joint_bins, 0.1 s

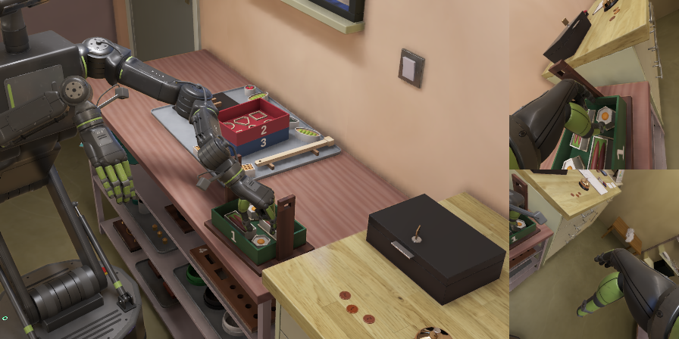R joints 93 18 -71 89 -122 96 -116, 559 -29 275, 0 0 -100, 100 0 0, 96, tips 15 -12 123, 21 106 124, 4 106 125, -13 107 122, -28 104 102. L joints 72 30 -71 63 31 -66 64, 709 274 87, 16 6 -99, -89 -42 -17, 29, tips 15 -16 124, 14 -77 125, 6 -43 72, -10 -41 62, -22 -40 56. Torso joints 369. Base. Camera 1714 -603 1108, -64 55 -54, 65 76 0

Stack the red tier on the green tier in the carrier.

128 128 128 128 128 128 128 255 128 128 128 128 128 128 128 128 128 128 128 128 128 128 128 128 128 128 128 128 128 128 79 128 128 128 128 128 128 128 128 128 128 128 128 128 129 129 128 128 128 128
